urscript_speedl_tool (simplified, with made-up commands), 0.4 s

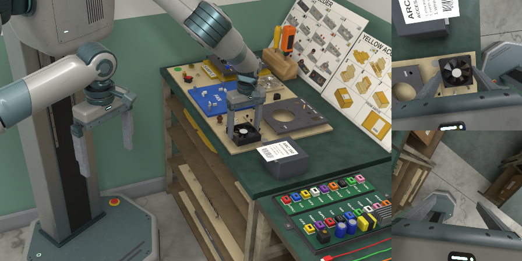R -207 728 939, 0 100 0, -64 0 -77, 128. L 179 977 1416, 0 100 0, -92 0 -39, 91. Base. Camera 1027, 1 57 82, 100 -1 0

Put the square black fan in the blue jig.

right: speedl(in_tool([0.000, 0.001, 0.000, 0.00, 0.00, 0.00]), a=5)
right: rq_move(0)
left: speedl(in_tool([-0.120, -0.014, -0.075, 0.00, 0.00, 0.00]), a=5)
left: rq_move(83)
set_base([0.000, 0.000, 0.000])
